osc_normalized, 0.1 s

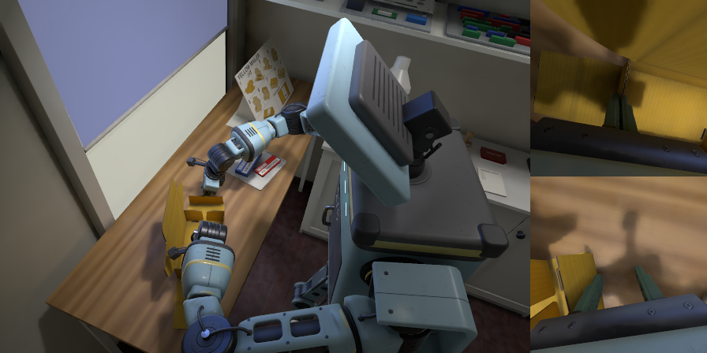R 505 -253 19, 32 2 -95, 19 -98 4, 55. L 444 64 42, 24 5 -97, 19 -98 0, 2. Base. Camera 256 494 987, 3 -67 -74, -99 -14 8

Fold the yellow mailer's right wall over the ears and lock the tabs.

[0.001, 0.014, 0.057, -0.005, -0.011, -0.010, -0.02, 0.000, 0.000, 0.000, 0.000, 0.000, 0.000, 1.00, 0.000, 0.000, 0.000]
